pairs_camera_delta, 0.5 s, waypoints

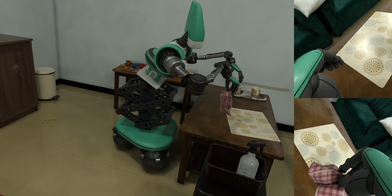R 563 -37 1536, -8 92 38, 96 -3 27, 0, tips 17 50 121, 23 61 128, 3 47 123, -12 47 121, -28 49 109. L 710 -149 1842, -23 95 19, -77 -30 57, 88, tips 15 5 125, 21 -99 126, 4 -98 125, -12 -99 122, -28 -99 105. Base. Camera 1183, 8 -92 -38

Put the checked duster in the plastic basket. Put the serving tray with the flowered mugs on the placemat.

R: position x=-1 y=+0 z=+0 rotation rx=-0.3 ry=+0.7 rz=-0.6 thumb thumb_x=+3 thumb_y=+26 thumb_z=-17 index index_x=-4 index_y=-31 index_z=-14 middle middle_x=+2 middle_y=-5 middle_z=-4 | L: position x=-1 y=-1 z=+0 rotation rx=-0.1 ry=+0.0 rz=-0.1 grip=+1 thumb thumb_x=+0 thumb_y=+0 thumb_z=+0 index index_x=+0 index_y=+0 index_z=-1 middle middle_x=+0 middle_y=+0 middle_z=+0 ring ring_x=+0 ring_y=-1 ring_z=+0 | base forward=-16 left=-84 turn_left=-17.2
